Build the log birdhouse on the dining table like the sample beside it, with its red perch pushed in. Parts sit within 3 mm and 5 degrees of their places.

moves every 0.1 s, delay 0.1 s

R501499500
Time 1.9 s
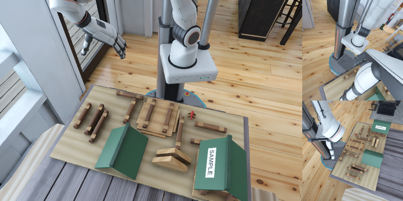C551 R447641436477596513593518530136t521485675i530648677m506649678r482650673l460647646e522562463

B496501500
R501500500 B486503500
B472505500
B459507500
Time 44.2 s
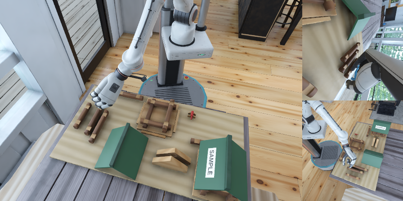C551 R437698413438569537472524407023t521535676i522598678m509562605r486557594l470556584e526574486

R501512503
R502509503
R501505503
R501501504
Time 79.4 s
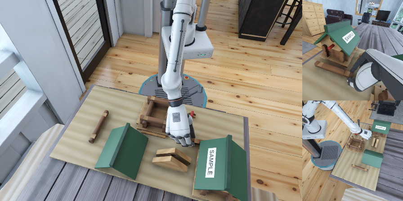C551 R549710358545589490476501403006t522547676i523585677m509562602r486557591l470556582e541583470

R502498511m500500496r500500496
R503499516m500500496r500500496l501501497
R504499518m500500496r500501496l500501497
R504500517m500500496r500501496l500501497
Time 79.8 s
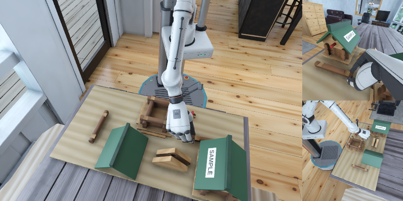C551 R550710363544589490476501403005t522547676i523585678m509562597r486557586l470557578e542580472

R503500512m500500496r500501496l500501497
R501500507m500500496r499501496l500501497
R501499503m500501496r499501497l500501497
hold
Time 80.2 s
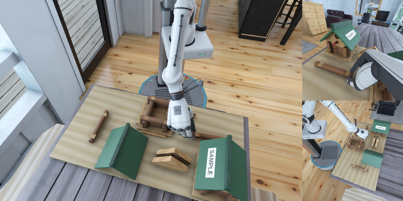C551 R551710367544589489476500403005t522547676i523585678m509563592r486558582l469559574e542578475

Rm500501498r500502499
hold
Rt501509498i501491497
R499499501t500503499i500497499r500499500
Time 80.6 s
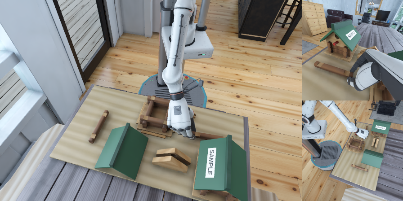C551 R551710367544589490476501403006t521547676i523585678m509564589r486560580l469559572e542578475

R499499501500500499500t500499500i500501500m500500501
R500498501t500499500i500501500
R500498501500500501500t500498500i500502500
Rt500498500i500502500
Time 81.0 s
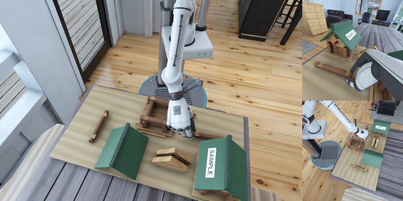C551 R551710367545589490476501403009t521545676i523587678m509564590r486559580l469559572e542578475

Rt500495500i499505500m500499502r500499502l500499502
Ri499505500m500500503l500499504
Rt500496500i499504500m500497507r500499508l500498504
R500497501t500497500i499503500m500499511r500499506l501498507
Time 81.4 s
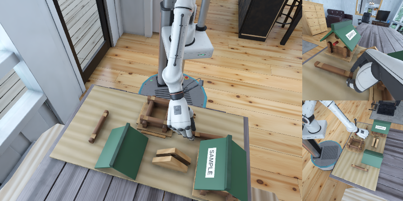C551 R551709367544589490476501403016t521541676i522592678m509563592r486558582l469558575e542578475

R500490501t500495500i499505500l501499505
R501481501i500504500m499501506r500500503l500500504
R502477501499500505500m499500503r500500503l500500502
R505477501498499511500m500500503l500500502
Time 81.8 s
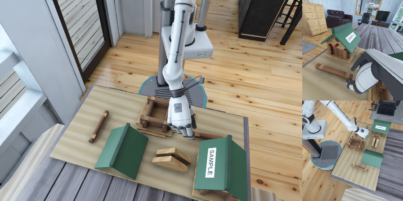C551 R551704367543589489476500403023t521536676i521598678m509562603r486557589l469557581e543576477

R508482500498498516500m500500502r500500503l501500502
R511487499499498518500r500500503
R513493500499498519500r500500503l501499501
R513494499499498519500l500499501
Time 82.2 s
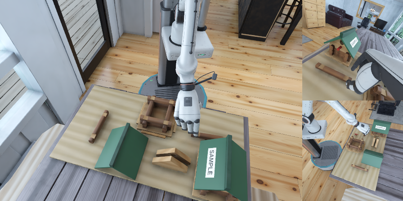C551 R554698366522597489479493402023t521535676i522598678m509562605r486557592l470557583e549570483

R513495499499497519500l500499501
R514496499500497518500
R514497500501498518500
R513498499502498518500
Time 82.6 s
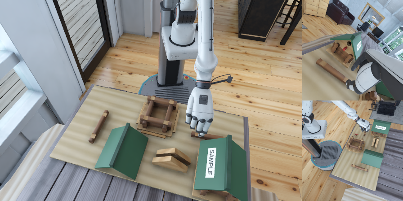C551 R558697366495599489485488402023t521535676i522598678m509562605r486557594l469555584e557569485

R514499498502498518500
R515500498502498518500
R515500499502499518500
R514500498503500518500
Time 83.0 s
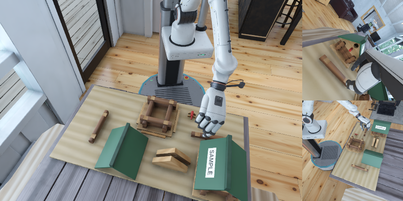C551 R562696365469595492491489401023t521535676i522598678m509562605r486557594l469555584e564571483

R514501497504500517500
R514502498504501516500
R513503498504502515500
R513504497504503515500
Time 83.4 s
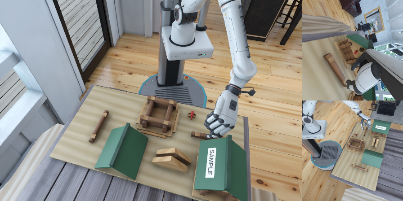C551 R567697364447585499492493401023t521535676i522598678m509562605r486557594l469555584e573577477

R512505497504504514500
R512506497504505513500
R511507497504506512500
R509508497504507511500
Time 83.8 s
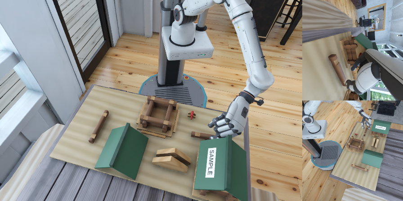C551 R571698362433574507487497401023t521535676i522598678m509562605r486557594l469555584e582588470

R506509499503506508500
R504508500502504505500
R500504500
R499501500
